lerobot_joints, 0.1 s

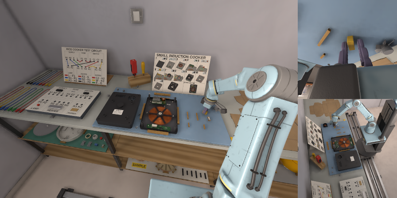R joints 21 36 18 98 -29 56 -68, 579 -83 37, -1 0 -100, 83 -56 -1, 23. Torso joints 404. Base. Camera 23 198 598, 74 12 -67, 16 -99 0
{"j1.pos": 21.5, "j2.pos": 36.4, "j3.pos": 18.1, "j4.pos": 98.2, "j5.pos": -29.2, "j6.pos": 56.3, "j7.pos": -68.0, "grip.pos": 32, "t1.pos": 403.6, "forward.pos": 0.0, "left.pos": 0.0, "turn_left.pos": 0.0}

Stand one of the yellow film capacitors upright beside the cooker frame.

{"j1.pos": 21.3, "j2.pos": 37.0, "j3.pos": 17.9, "j4.pos": 97.9, "j5.pos": -29.2, "j6.pos": 55.9, "j7.pos": -67.8, "grip.pos": 0, "t1.pos": 403.6, "forward.pos": 0.0, "left.pos": 0.0, "turn_left.pos": 0.0}
